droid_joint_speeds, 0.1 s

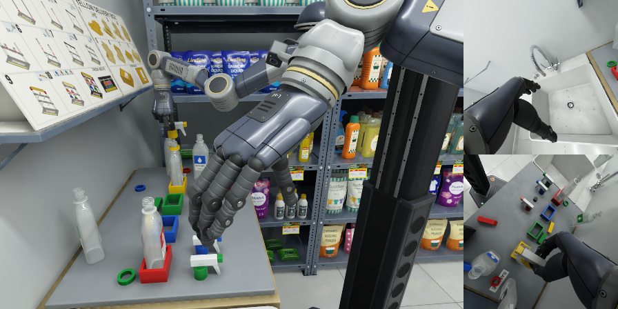R joints 26 69 43 48 -34 -111 -127, 460 -561 321, -16 -44 -88, 29 84 -47, 14, tips 15 32 124, 24 61 126, 6 62 125, -10 42 56, -22 42 51. L joints 51 75 -74 108 51 -86 48, 518 196 399, 0 0 -100, -100 0 0, 96, tips 15 12 123, 21 -106 124, 4 -106 125, -13 -107 122, -28 -104 102. Torso joints 826. Base. Camera 637 416 563, -38 -85 -36, -91 41 -1

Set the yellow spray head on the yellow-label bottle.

[0.12, -0.03, 0.20, -0.10, 0.17, 0.07, 0.08, 1.00, 0.000, 0.000, 0.000, 0.000, 0.000, 0.000, 0.000, 0.000, 0.000, 0.000, 0.000, 0.000, 0.000, 0.000, 0.000, 0.00, 0.00, 0.00, 0.01, 0.00, -0.01, 0.01, 0.00, 0.000, 0.000, 0.000, 0.000, 0.000, 0.000, 0.000, 0.000, 0.000, 0.000, 0.000, 0.000, 0.000, 0.000, 0.000, 0.000, 0.000, 0.000, 0.00]
